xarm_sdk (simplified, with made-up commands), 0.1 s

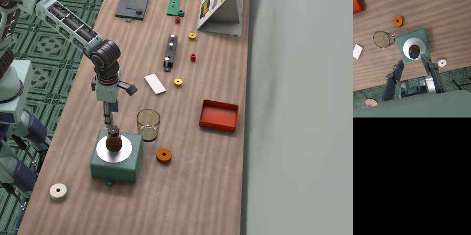R 467 -206 1159, 3 4 -100, -13 -99 -4, 58. Base. Camera 617 -1240 2388, 4 65 -76, 100 2 7
arm.set_servo_cartesian([466.6, -205.7, 1158.5, -177.5, -1.4, -7.6])
arm.set_gripper_position(359)
base.move(0.0, 0.0, 0.0)

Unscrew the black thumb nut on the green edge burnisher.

arm.set_servo_cartesian([469.1, -211.2, 1153.5, -180.0, 0.4, -10.5])
base.move(-0.3, -0.2, 0.0)
